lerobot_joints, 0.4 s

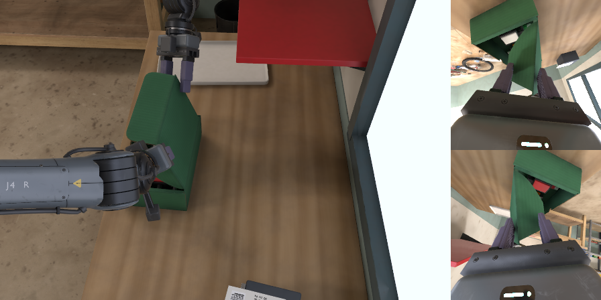R joints 14 49 -50 95 -52 3 -20, 324 -150 182, -4 71 -70, -84 -41 -36, 50. L joints 60 45 -124 103 -3 -1 13, 312 76 181, 4 -70 -71, 88 -31 36, 50. Torso joints 742. Base. Camera 568 -713 937, -11 63 -77, 99 17 0
{"right_j1.pos": 14.0, "right_j2.pos": 49.2, "right_j3.pos": -50.1, "right_j4.pos": 94.7, "right_j5.pos": -52.0, "right_j6.pos": 2.9, "right_j7.pos": -20.0, "right_grip.pos": 53, "left_j1.pos": 60.4, "left_j2.pos": 45.0, "left_j3.pos": -124.2, "left_j4.pos": 103.4, "left_j5.pos": -3.4, "left_j6.pos": -0.6, "left_j7.pos": 12.9, "left_grip.pos": 53, "t1.pos": 742.3, "forward.pos": 0.0, "left.pos": 0.0, "turn_left.pos": 0.0}

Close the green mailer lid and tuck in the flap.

{"right_j1.pos": 8.4, "right_j2.pos": 50.6, "right_j3.pos": -51.4, "right_j4.pos": 96.8, "right_j5.pos": -46.9, "right_j6.pos": -1.1, "right_j7.pos": -21.5, "right_grip.pos": 64, "left_j1.pos": 55.4, "left_j2.pos": 44.1, "left_j3.pos": -125.2, "left_j4.pos": 103.6, "left_j5.pos": -1.5, "left_j6.pos": -5.7, "left_j7.pos": 10.9, "left_grip.pos": 64, "t1.pos": 742.2, "forward.pos": 0.0, "left.pos": 0.1, "turn_left.pos": 0.0}
